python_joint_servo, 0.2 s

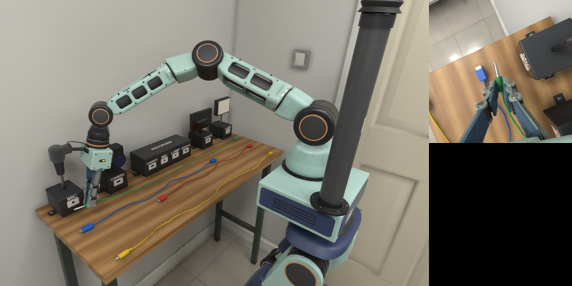R joints -10 65 45 72 -40 48 -25, 548 414 71, 4 24 -97, 99 -15 0, 12. Torso joints 388. Base. Camera -203 752 622, 56 -72 -42, -77 -63 4
arm.servo_j([-0.176, 1.139, 0.783, 1.260, -0.704, 0.833, -0.436])
arm.gripper.move(0.012)
torso.move(0.388)
base.move(0.000, 0.000, 0.000)

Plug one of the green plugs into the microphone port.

arm.servo_j([-0.223, 1.050, 0.710, 1.355, -0.691, 0.757, -0.151])
arm.gripper.move(0.000)
